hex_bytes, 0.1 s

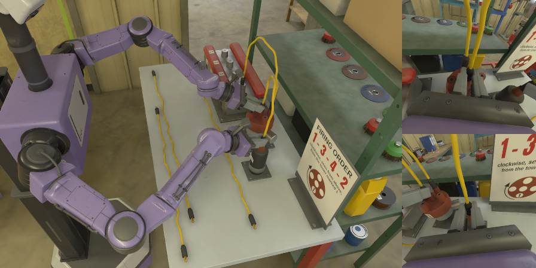R 203 764 687, 81 41 41, 45 1 -89, 15. L 219 756 845, 91 40 -9, -10 0 -100, 15. Base. Camera 935, 0 73 68, 100 -1 0

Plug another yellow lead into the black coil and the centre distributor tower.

800800800800800800B6C800800800800800800B6C800800800
